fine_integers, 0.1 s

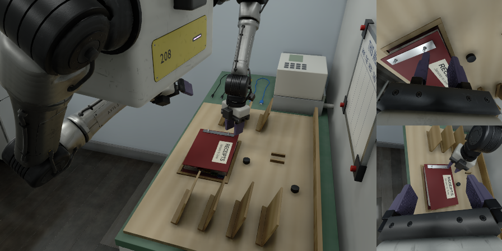R -92 275 285, 20 81 -55, 88 10 47, 94. L 54 442 103, 0 -1 -100, 90 -44 0, 36. Base. Camera 364 -507 721, -40 75 -52, 89 46 -2
-9184,27502,28502,-14320,-20536,-12607,9400,5407,44198,10250,26662,16537,-113,3588,0,0,0

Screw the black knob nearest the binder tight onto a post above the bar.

-9188,27498,28505,-14318,-20535,-12609,9400,6555,43155,10402,23118,21187,-101,3588,5,-20,1
